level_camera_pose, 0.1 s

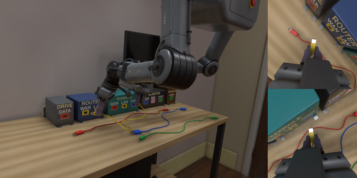R 47 272 1014, -11 94 32, 94 0 33, 16. L -137 272 813, -33 94 7, 21 0 98, 16. Base. Camera 347, 1 19 98, 100 -6 0
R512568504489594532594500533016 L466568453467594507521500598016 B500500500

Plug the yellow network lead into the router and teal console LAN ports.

R509569502485594531590500543000 L467569458468594513536500593000
